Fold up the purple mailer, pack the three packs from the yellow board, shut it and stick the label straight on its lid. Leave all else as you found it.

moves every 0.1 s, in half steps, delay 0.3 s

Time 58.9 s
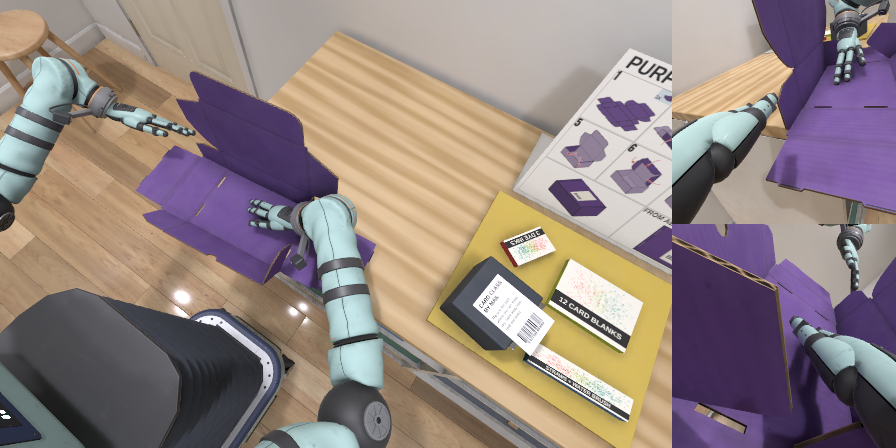C568 R469664310485599492422494562025t547587562i522620582m504631583e504615230 L400653357523584451404511474024t546413563i523380581m504373588e338634310

Rm498475520 L495494450504504499500
L473500454507504498500
L471502451507504498500
Rm498474520 L483502446504504499500e481518454
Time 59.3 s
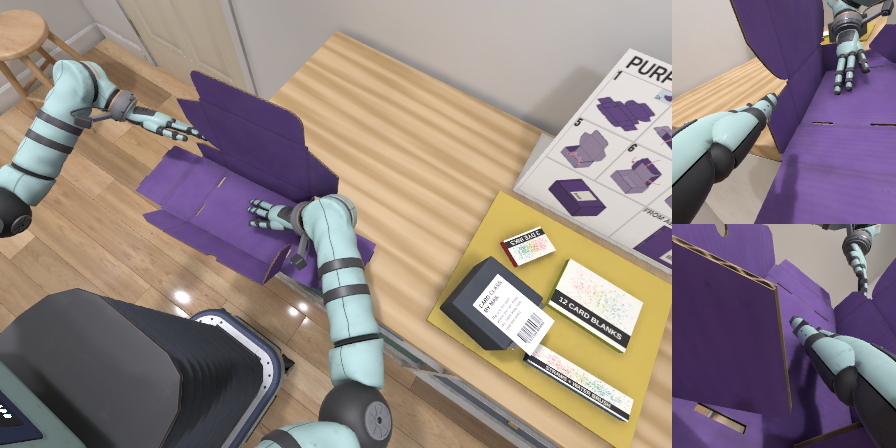C568 R469664310485599492422494562025t547587562i522620582m504630584e504615230 L410652352522584451404511476024t546413563i523380581m504373588e343636308

L499502443502502501500
Rm499474521 L515500446499500502500
L527496450493496502500
Rm499474520 L535494457489494501500
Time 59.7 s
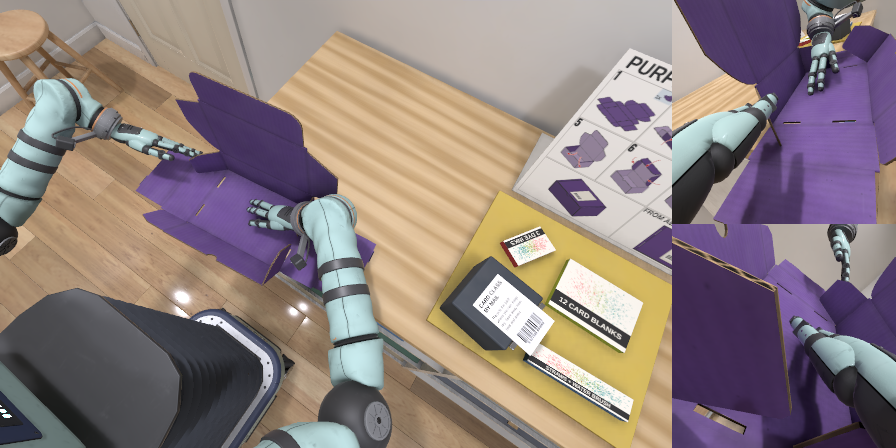C568 R469664310485599492422493562025t547587562i522620582m504630584e504615230 L405653341522587455403513479025t546413563i522379581m504373588e337640299

L543492463487494502500i502501501e526510485
Rm498473521 L546492473487492502500i502501501
L550492482487490502500
L546492487486486504500i499500500
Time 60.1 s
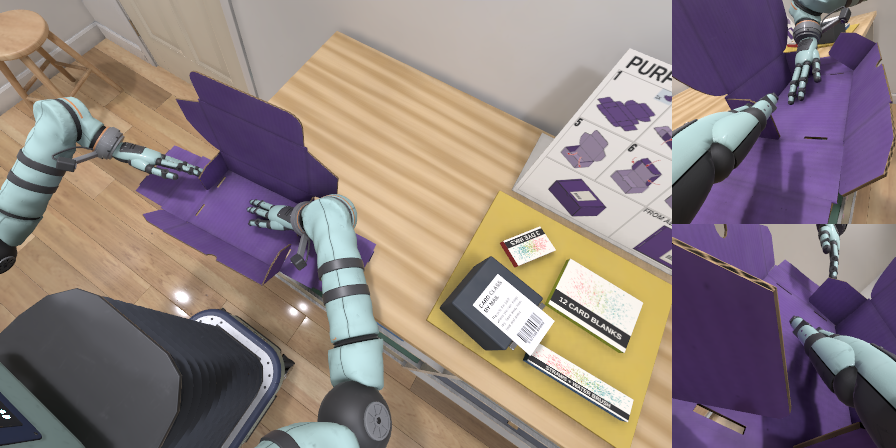C568 R469663310485599492422493562025t547587562i522620582m504630585e504615230 L410653330522585453404511475024t546413563i522379581m504373588e337643292

Rm499473520 L540490492484482503500
L535490494485482501500m501498497e506498506
Rm499472520 L530492497487482502500m501498496e501498509
L529494503489482503500m501497495
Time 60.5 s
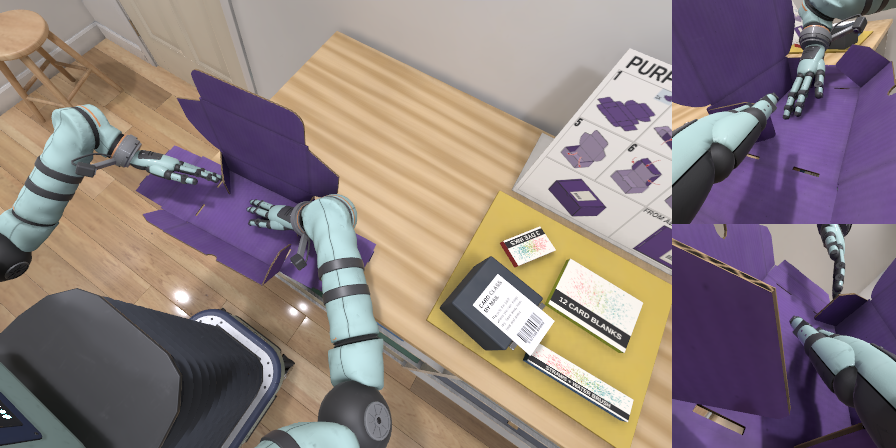C568 R469663310485599492422493562024t547587562i522620582m504630585e504615230 L420651325524580446406505466024t546413563i523380582m503373588e344644291

L530494510489484503500m500497495
L513496506496496501500m500497494
L480502496509512499500m500497494
Rm498473520 L461506492518522497500m500497493
